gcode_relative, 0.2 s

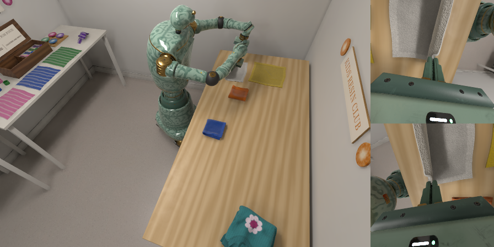R 483 81 897, -24 22 -95, 97 3 -24, 3. L 483 289 894, -24 -22 -94, -97 1 25, 2. Base. Camera 660 -1176 1894, -27 54 -80, 94 34 -8

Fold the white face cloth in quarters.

T1 G91 G1 X15.6 Y0.5 Z-4.1 A-0.2 B1.2 C-3.7 S1.0
T2 G91 G1 X15.9 Y0.7 Z-3.2 A0.4 B1.0 C3.7 S1.3
